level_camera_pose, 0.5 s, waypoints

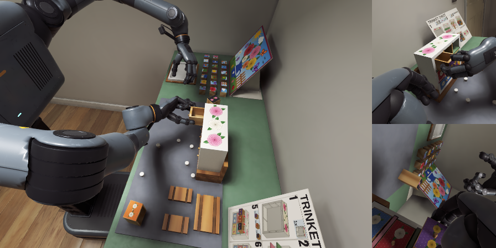R 33 519 473, 95 27 -14, 15 0 99, 49, tips 17 13 124, 26 78 125, 6 78 124, -14 43 56. L -15 479 660, -29 91 -30, -73 0 69, 59, tips 17 -9 124, 27 -84 125, 6 -84 124, -13 -40 66. Base. Camera 719, 1 77 64, 100 -2 0
R508630368595527486515500599049t500500500i500500500m500500500r500500500 L496620415471591470427500569059t500500500i500500500m500500500r500500500 B500500500

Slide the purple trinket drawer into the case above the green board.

R514630367595527486515501599035t502522497i499489499m500490498
